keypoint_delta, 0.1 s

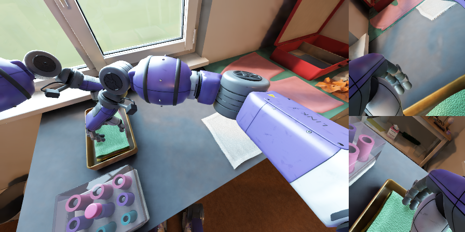R -225 378 188, -1 100 1, -89 0 -45, 52, tips 15 13 124, 24 80 125, 6 81 125, -10 40 66. L -267 381 332, 0 100 0, -89 0 -45, 51, tips 15 -14 124, 24 -80 125, 6 -80 125, -10 -40 66. Base. Head 0 55. Camera 494, 0 82 57, 100 0 0

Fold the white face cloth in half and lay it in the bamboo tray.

R545500515506500499497500496t500500500i500500500m500500500r500500500 L545499512503500502495500497t500501500i500500500m500500500r500500500 B500500500 E499500
